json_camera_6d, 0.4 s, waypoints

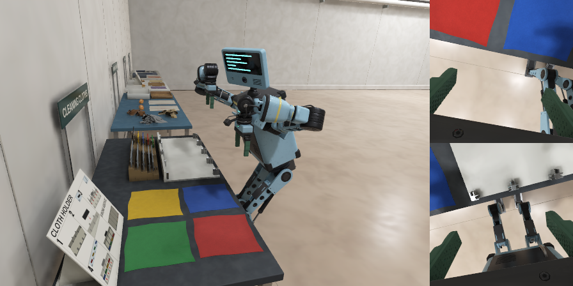R -31 -236 1611, -3 94 34, -22 -34 92, 110. L 122 26 1203, -4 94 34, -24 -34 91, 110. Base. Camera 743, 4 -94 -34
{"right": {"position": [-0.031, -0.236, 1.611], "rotation": [-0.974, 0.045, -0.221, -0.223, -0.336, 0.915], "gripper": 0.110}, "left": {"position": [0.122, 0.026, 1.203], "rotation": [-0.971, 0.046, -0.237, -0.238, -0.340, 0.910], "gripper": 0.110}, "base": [0.000, 0.000, 0.000]}

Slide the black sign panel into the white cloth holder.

{"right": {"position": [-0.033, -0.235, 1.610], "rotation": [-0.974, 0.046, -0.220, -0.223, -0.336, 0.915], "gripper": 0.110}, "left": {"position": [0.121, 0.027, 1.203], "rotation": [-0.971, 0.047, -0.236, -0.238, -0.341, 0.910], "gripper": 0.110}, "base": [0.065, 0.012, 0.001]}
